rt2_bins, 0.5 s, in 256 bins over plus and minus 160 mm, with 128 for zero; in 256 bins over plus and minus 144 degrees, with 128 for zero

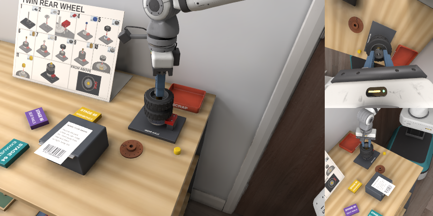R 630 -206 138, 0 0 -100, 25 -97 0, 26. Camera 553 304 492, 10 -77 -63, -99 -17 4

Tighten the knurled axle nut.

0 128 128 127 128 128 127 171
